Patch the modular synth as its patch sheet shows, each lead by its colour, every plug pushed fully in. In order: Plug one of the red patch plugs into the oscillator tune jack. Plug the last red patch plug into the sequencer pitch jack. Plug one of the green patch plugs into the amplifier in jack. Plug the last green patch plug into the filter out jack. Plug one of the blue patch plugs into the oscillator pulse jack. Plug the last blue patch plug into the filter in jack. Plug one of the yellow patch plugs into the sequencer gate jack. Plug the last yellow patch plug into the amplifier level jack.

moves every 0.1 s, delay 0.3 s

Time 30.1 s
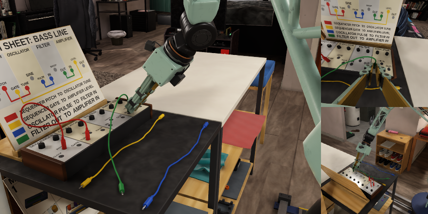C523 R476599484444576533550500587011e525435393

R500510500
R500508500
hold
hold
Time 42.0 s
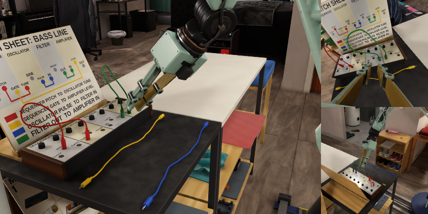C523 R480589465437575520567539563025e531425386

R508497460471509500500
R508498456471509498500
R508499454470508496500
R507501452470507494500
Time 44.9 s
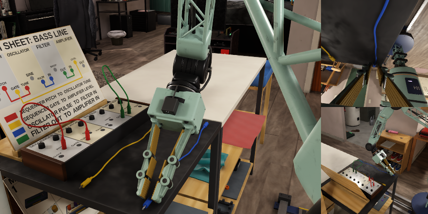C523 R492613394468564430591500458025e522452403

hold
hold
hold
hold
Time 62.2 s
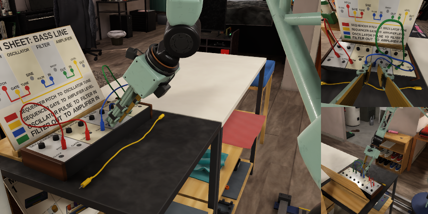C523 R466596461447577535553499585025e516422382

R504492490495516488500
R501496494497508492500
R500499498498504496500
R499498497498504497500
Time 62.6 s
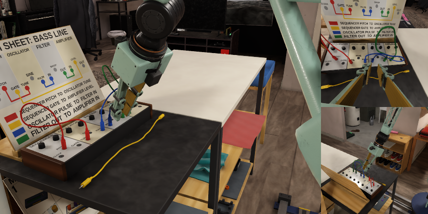C523 R470591457469585542572492569025e507412371

R500498498498504497500
R499499498499503498500
R500500498499503498500
R501499498499503498500
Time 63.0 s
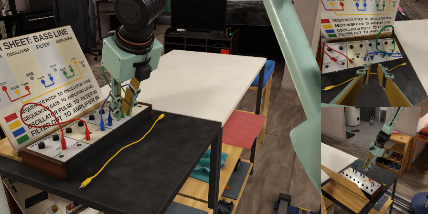C523 R470589455480589541578489562025e501409367

R501498499499503498500
R501498499499503498500
R500499498498503498500
R498499496498503498500
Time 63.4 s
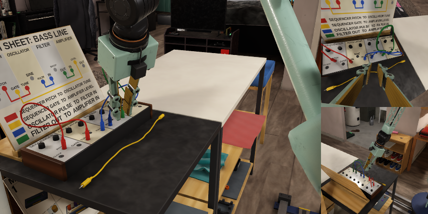C523 R470589454484590540580488559025e499409366

R498499495498503498500
R499499496498503498500
R501499499499504498500
R500497494498509495500
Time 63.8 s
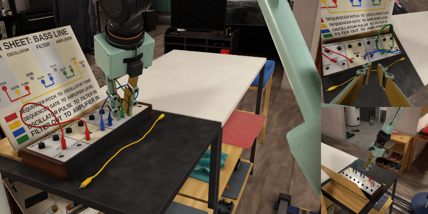C523 R470589453487591539582488556025e498408365

R498495485496517490500
R495493481494522487500
R493495480492521490500
R494498479490519493500
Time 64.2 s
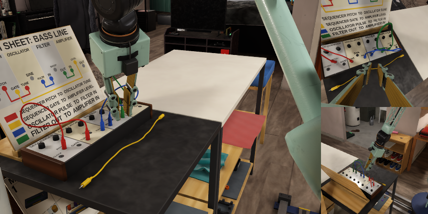C523 R470588450496593536587485548025e492407362

R492500478487519496500
R490501476484520498500
R489503475482520501500
R488504474480520504500
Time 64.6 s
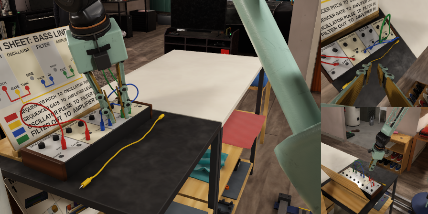C523 R468586441517596523595478522025e483409360

R488506475478519507500
R488508476477519510500
R488509478477518511500
R489511480477517513500
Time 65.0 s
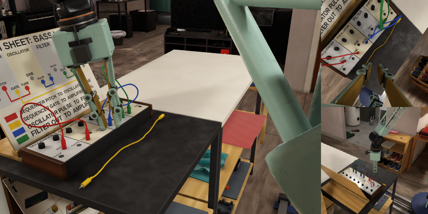C523 R463587430517598493598482497025e482416367

R489514482477516514500
R491516483477516515500
R492518485477516516500
R493521487477516516500
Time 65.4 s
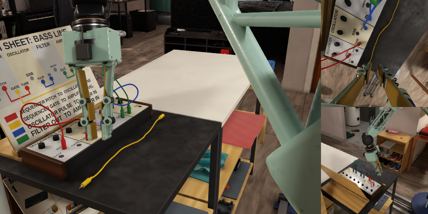C523 R458591421498592460597492476025e488428381

R494524490481513513500
R496526494487508509500
R498522496493504505500
R499516498497502503500
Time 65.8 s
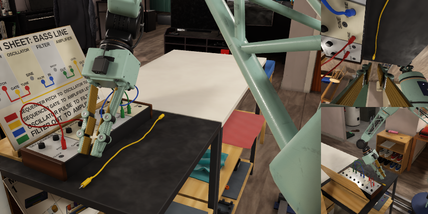C523 R455599415471573438590499457025e498447397

R500508499499501501500
R500503500
R500500500
hold
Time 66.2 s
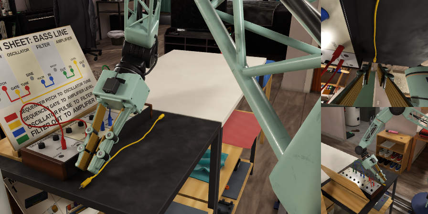C523 R454607413464564433588500453025e499457403

hold
R499503499500499500500
R498508498500498500500
R497512499500498500500
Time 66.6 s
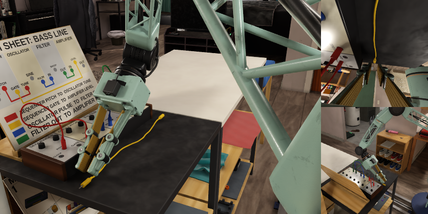C523 R454607413464564433588500452025e499457403

R498512500
R499510500
R500506500500500500475
R500503500
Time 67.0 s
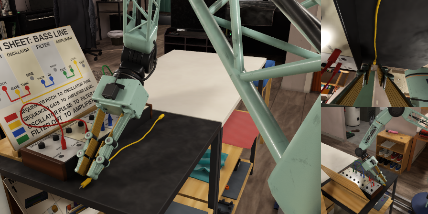C523 R453611413465564432589500454025e498460404

R500502500501500500500
hold
hold
hold
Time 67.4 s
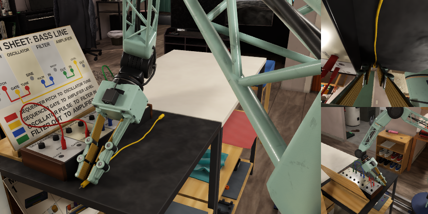C523 R453613413465564432589500455019e497462405

hold
hold
R503494498
R507486495500501500500
R517477488499503500500
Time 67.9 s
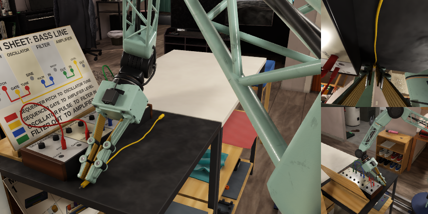C523 R453613413465564432589500455011e497461405

R528474480497503499500
R540475472499501495500
R547479466502497491500
R551483463505492488500
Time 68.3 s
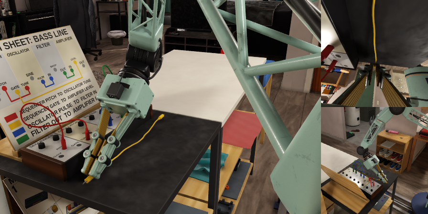C523 R458606409463564433588500452011e501455402

R552486463506489487500
R552489463508487486500
R553490463509486485500
R552492464512482485500
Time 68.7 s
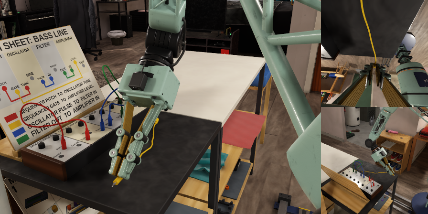C523 R479598394472572436588494454011e510437393

R550493467514478486500
R540493474516475488500
R529494484517474490500
R515494494518473493500
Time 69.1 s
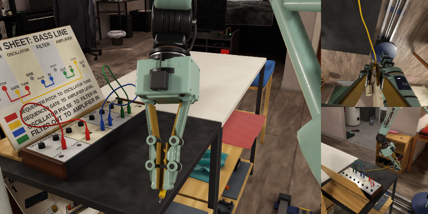C523 R501595379496584446594485470011e512418378

R505495502518473497500
R494495509517474502500
R486496516517475507500
R477495523516477511500
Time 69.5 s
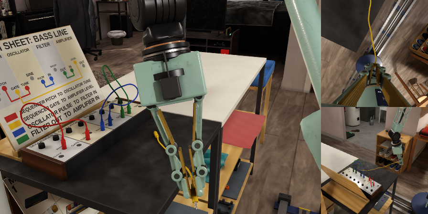C523 R512592373521595477598480506011e505400356

R471495528515479514500
R474496525511484513500
R481498518508490510500
R484499515506492508500
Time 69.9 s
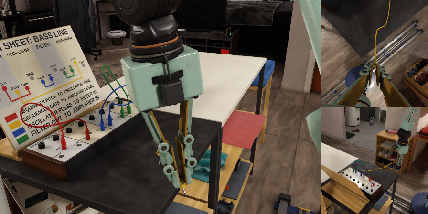C523 R503590382511599505593488536011e504393346

R485498515505493506500
R485498515505493506500
R482498517506492507500
R471496528510488509500
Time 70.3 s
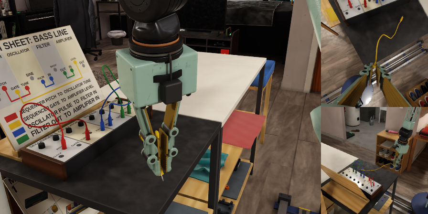C523 R496589389498599515588494547011e506392345

R460496538513484511500
R456496545515483513500
R455497545514483514500
R454498544512484515500
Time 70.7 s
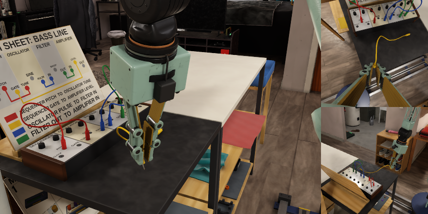C523 R483588401484595526579496561011e505394348

R454500543510484516500
R455505541509485516500
R459509537507487515500
R467513529505491510500
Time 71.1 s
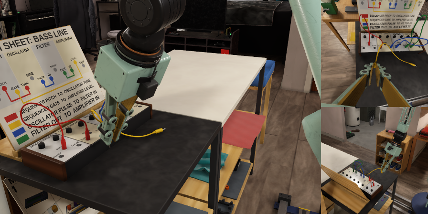C523 R463587419461586534562498578011e505402359

R477514520504495505500
R486511511
R494507506
R499503502
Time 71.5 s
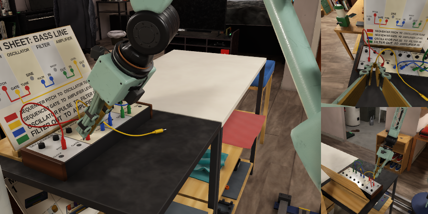C523 R448592432445577532550500587011e503414372

hold
hold
hold
hold
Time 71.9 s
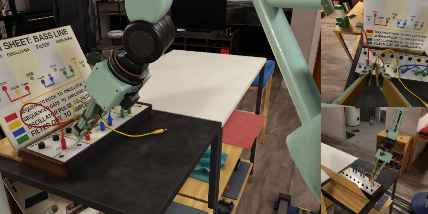C523 R447594433445576533550500586011e501416374

hold
R499502501
R499505501499500500500
R500506500
R500506500
R500506500
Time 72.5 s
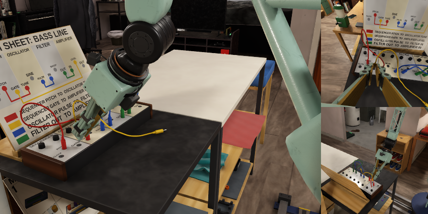C523 R446594433445576533550500586011e501416374

R500506500
R500505500
R500506500
R500507500
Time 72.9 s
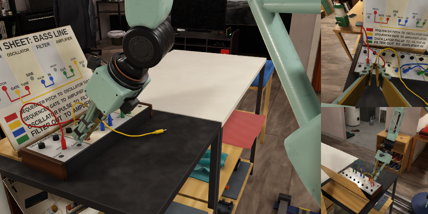C523 R446597433444577532550500586011e501419376

R500508500
R500509500
R500509500
R500507500
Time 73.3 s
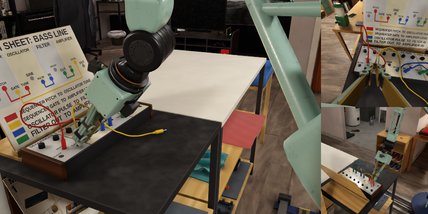C523 R446599433444576533550500586011e501420378

hold
hold
R500504500
R500501500499500498514
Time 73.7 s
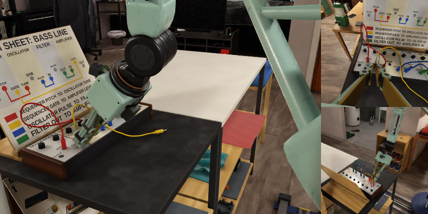C523 R446600433443575533550500586011e501421379

hold
hold
R500500501500500500500
hold
